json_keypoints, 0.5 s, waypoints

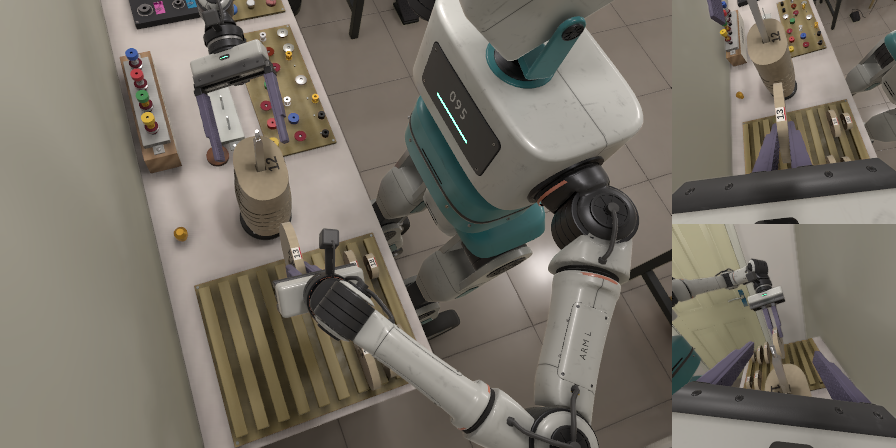R 446 -127 299, 10 94 -33, 92 -22 -33, 109. L 441 89 209, 2 -52 -85, -99 11 -10, 15. Base. Camera 553 338 1057, -23 -33 -92, -92 39 8
{"right": {"points": [433.5, -239.8, 339.1, 386.2, -113.4, 320.4, 505.0, -141.4, 277.8]}, "left": {"points": [437.9, 151.5, 311.3, 423.3, 90.6, 207.4, 458.3, 86.5, 210.8]}, "base": [0.0, 0.0, 0.000]}

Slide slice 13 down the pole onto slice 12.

{"right": {"points": [454.2, -164.7, 391.4, 437.4, -29.9, 403.7, 517.4, -73.7, 311.9]}, "left": {"points": [469.5, 148.7, 407.4, 485.2, 73.5, 314.0, 508.8, 63.9, 330.6]}}
